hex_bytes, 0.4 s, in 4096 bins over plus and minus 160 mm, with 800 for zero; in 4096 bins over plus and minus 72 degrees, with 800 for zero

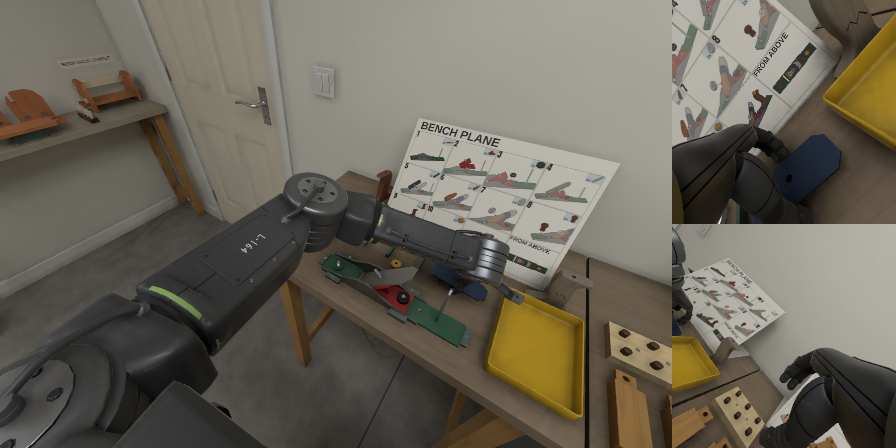R 528 335 65, 11 91 41, 25 -42 87, 52, tips 11 7 104, 18 72 105, 3 72 105, -8 31 50, -17 32 45. L 291 511 368, -10 99 9, -59 1 -81, 60, tips 12 -3 105, 20 -76 105, 6 -76 105, -8 -34 55, -18 -33 50. Base. Camera 1376, 0 67 74, 100 0 0

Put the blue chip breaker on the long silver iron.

8008008008008008005BC80080080080080080080080080080080080080080080080080080080080080060B8007BD800800842800800842800800800800800800800800800800
